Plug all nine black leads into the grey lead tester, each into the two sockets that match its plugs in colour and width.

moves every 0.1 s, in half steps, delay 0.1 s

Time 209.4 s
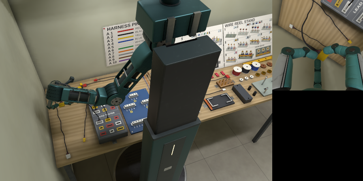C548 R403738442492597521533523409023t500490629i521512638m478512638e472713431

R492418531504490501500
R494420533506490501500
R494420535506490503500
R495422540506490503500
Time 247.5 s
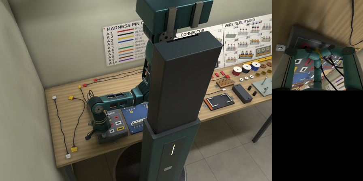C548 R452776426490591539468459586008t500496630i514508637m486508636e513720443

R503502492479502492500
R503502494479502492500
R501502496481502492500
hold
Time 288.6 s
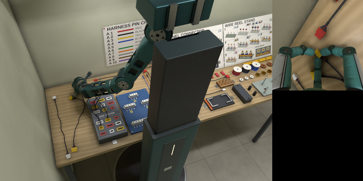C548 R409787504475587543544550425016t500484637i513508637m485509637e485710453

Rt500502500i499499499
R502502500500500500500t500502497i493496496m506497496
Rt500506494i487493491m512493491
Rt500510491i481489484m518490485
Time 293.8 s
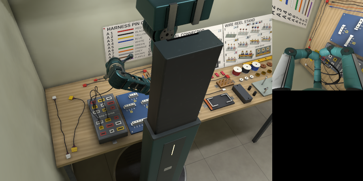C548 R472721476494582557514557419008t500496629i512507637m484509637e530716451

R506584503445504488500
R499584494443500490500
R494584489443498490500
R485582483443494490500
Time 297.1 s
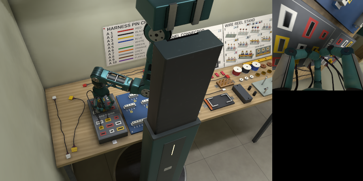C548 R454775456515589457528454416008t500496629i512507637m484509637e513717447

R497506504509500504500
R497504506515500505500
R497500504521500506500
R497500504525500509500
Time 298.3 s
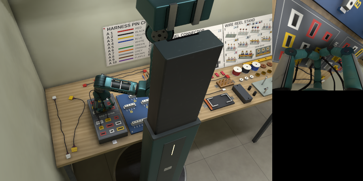C548 R454775458507598481532480407008t500496629i512507637m484509637e521717445

hold
hold
hold
Ri483490485
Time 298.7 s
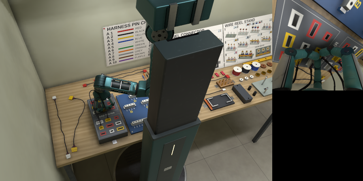C548 R454775458508598481532480407008t500496629i512507637m484509637e520717445

R500500500491500496500
R500498500479502492500
R500496498472502489500
R500498498470500488500
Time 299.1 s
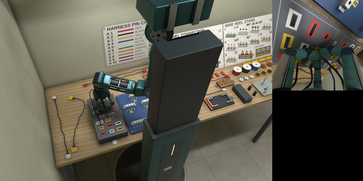C548 R454775457511595471530469410008t500496629i512507637m484509637e518717446

R500498498476500489500
R502498498481500492500m519489485
R502498500489500496500
R500500500
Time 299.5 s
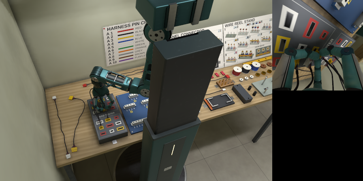C548 R454774456517588455528452417008t500496629i512507637m484509637e513717448

hold
hold
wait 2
R500502502
R499504504500498502500
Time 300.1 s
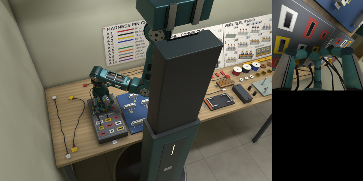C548 R454774456518588455527452417008t500496629i512507637m484509637e512717448

R500508502
R502508500
R500506502504500503500
R497504506509500504500
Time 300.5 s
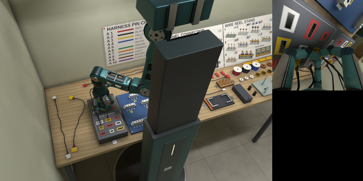C548 R454775457517588455529452417008t500496629i512507637m484509637e512717448

R497502508515500505500
R497502508519500506500t500503500i481489485m521488484
R497502506521500508500
R497502506521500508500
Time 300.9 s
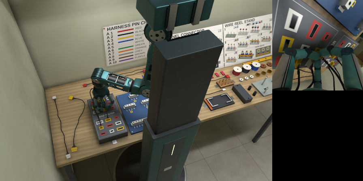C548 R454775458514592464530461413007t500497629i512507636m484509637e515717447

R499502504519500508500t500501500i482489486m520488485
R500504502517500505500t500499501i483490488m519489487
R500504502512500502500t500491507i498499500m507496499
Ri497498499m508495498
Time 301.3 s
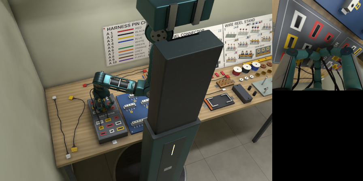C548 R453775459509597477532476409006t500498630i512507637m484509638e519717446

R502506500500500500500m510495497
R502504500m510494496
Ri495497497m511494494
Ri494496497m512493494
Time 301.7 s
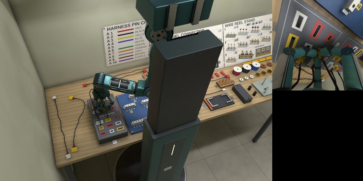C548 R453775459509597479533477408012t500489636i513507638m485508640e519717446

Ri493496496m512493492
Ri492495496m513493492
Ri491495495m514492491
R502500500m514492490
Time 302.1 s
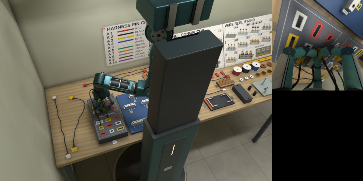C548 R453775459508597479533477408012t500489637i513508639m486508640e519717446

R502496500i490494494m515491489
R505492495501502496500i489494493m516491488
R506490491503504494500i488493492m516491487
R503492492503504496500m517490486
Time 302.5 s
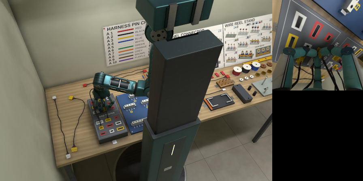C548 R454774459510597479532477408012t500489637i514508639m486508640e519717446

Ri487492491m517490485
Ri486492490m518490484
Rm518489483
Ri485491489m519489482
R498504500i484491488m520489481
R496510499498500498500m520488480
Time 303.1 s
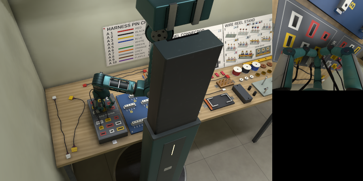C548 R454773458511597480530478407012t500489637i514508639m486508640e519717446

R496512497i483490487m521488479
R498510498500500498500i482490486m521488478
R498506502m521488478
R499506504500498500500i481489485m522487477
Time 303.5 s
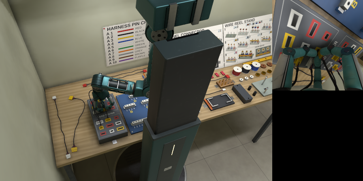C548 R454775458512597480530477407012t500489637i514508639m486508639e517717446

R499506504i480488484m522487477
R499506506500498500500i479488483m522487476
R499504506i478487482
Ri477487481m523487476
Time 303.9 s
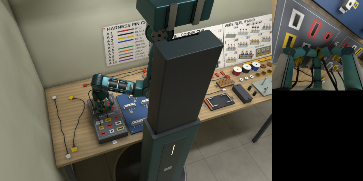C548 R453776458513597480531477408012t500489637i515509639m487507638e517717446

Ri476486480m523487476
R500502502502498500500
Ri475486478m524486475
Ri474485478
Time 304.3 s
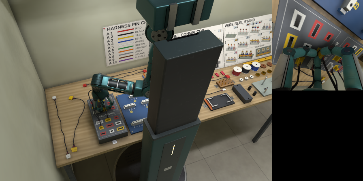C548 R453776459513597480531477408012t500489637i515509639m487507637e517717446

Ri474485476m524486474
R502498500i473484475m525486474
R502494500
R501494494497500508500
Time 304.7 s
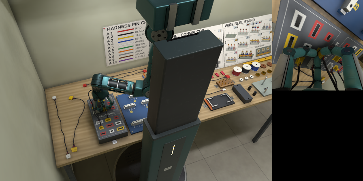C548 R453775459513597480532477408012t500489637i515509639m487507637e517717446

R504494491495500515500i473484474
R505496493496500511500
R503498496i473484473
hold
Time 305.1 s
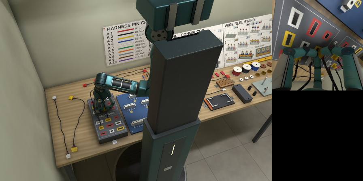C548 R454774457506597478533477409012t500489637i515509639m487507637e521717445

hold
Ri473484472
hold
R502500500
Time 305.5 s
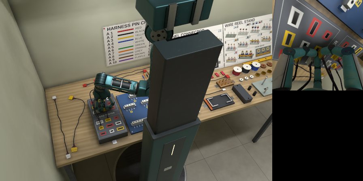C548 R453774457506597478533477409012t500489637i515509639m487507637e521717445

R502502500i473484471
hold
hold
hold
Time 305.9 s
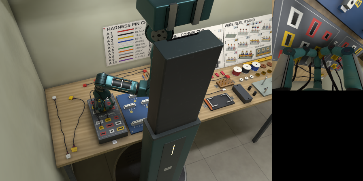C548 R454775457506597478533477409012t500489637i515509639m487507637e521717445

R500502502502498502500
R498504502501496504500
R498508502500496502500
R498510500
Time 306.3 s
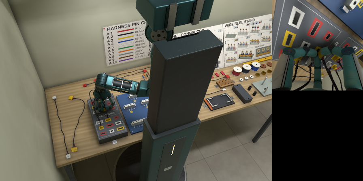C548 R453775457505597478536478409012t500489637i515509639m487507637e522717445

R500508502
R499508504500502500500
R499508506
R499508508500502502500
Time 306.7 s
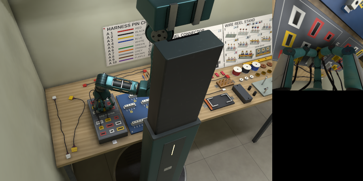C548 R453776457505597478535477409012t500489637i515509638m487507637e522717445

hold
hold
hold
hold
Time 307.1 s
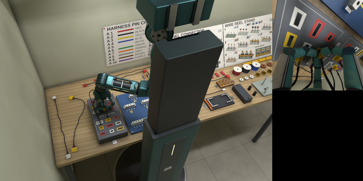C548 R453776458504597477535477409012t500489637i515509638m487507637e522717445

hold
R500508502504500501500
R500510500508500503500
R500512500m525486475
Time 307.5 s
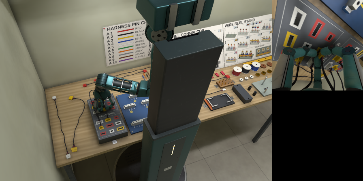C548 R453776458503598479535479409012t500489637i516509638m487507637e522717445

R500516500i472484473
R500520500
R502522500
R500516500i475485478
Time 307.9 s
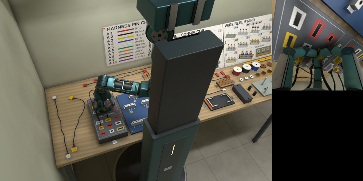C548 R453777458502598480535480409009t500489637i513507633m490506633e523717445

R500516500m522487481
R500520500i475485481
Ri475485482m522487483
R500522500i475485483
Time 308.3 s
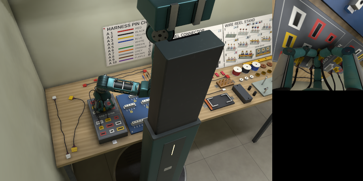C548 R453777458502598480536481409009t500489637i513508633m490506633e523717445

Ri475486484m522487484
Ri475486485m522487485
Ri475486486m522487486
R500522500t500495500i479488489m517490488
R500522500502500500500t500489500i485491491m512493491
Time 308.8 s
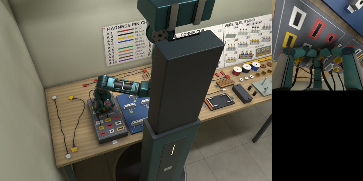C548 R453777458502598480536481409009t500489637i513508634m490506634e523717445

R502520500506500501500t500490500i487492492m509495492
R500520500510500502500t500493501i488493493m507496493
R500518500509500504500t500495501i489494494m506496494
R500516500509500504500t500495502i490494497m505497497
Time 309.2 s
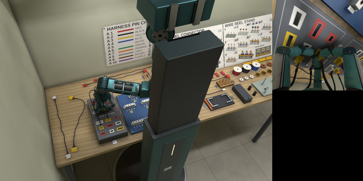C548 R453778458501599484536485408015t500480635i513508632m489506631e524717445

R500514502509502504500i491495498m503498498
Rt500496502i493496500m502499500
R500516502504500501500i494497501m500500501
Ri496497502m499501502
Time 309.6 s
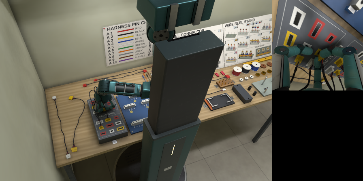C548 R453778458499599489536491407018t500477636i513507631m489507631e525717445

R500516502500500500500i497498503m497502503
Rt500499501i498499504m496502504
Ri500500506m495503505
Rt500500502i501501507m493504506
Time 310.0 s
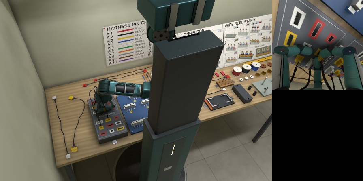C548 R453778458498599490536491407018t500476636i513507631m488507631e526717445

Ri503502507m492505506
Rt500500501i505503508m491505507
Rt500500501i506504509m490505507
Ri508505510m496502502
